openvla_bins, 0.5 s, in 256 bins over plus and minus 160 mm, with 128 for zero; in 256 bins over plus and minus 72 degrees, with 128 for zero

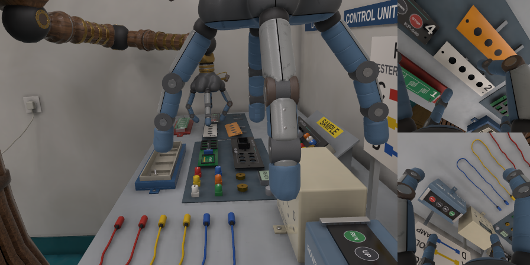R 71 1 334, 7 96 28, 8 -28 96, 195, tips 0 -110 179, 109 0 179, 0 109 179, -109 0 179. L 42 -58 1261, 7 96 28, 100 -5 -7, 80, tips 0 50 179, 146 0 157, 0 -50 179, -146 0 157. Base. Camera 351, -7 -96 -28

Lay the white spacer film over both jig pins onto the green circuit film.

128 128 128 128 128 128 255 128 128 128 128 128 128 128 128 128 128 128 128 129 136 130 128 128 128 99 128 125 128 128 128 128 128 130 128 128 128 128 128 128 128
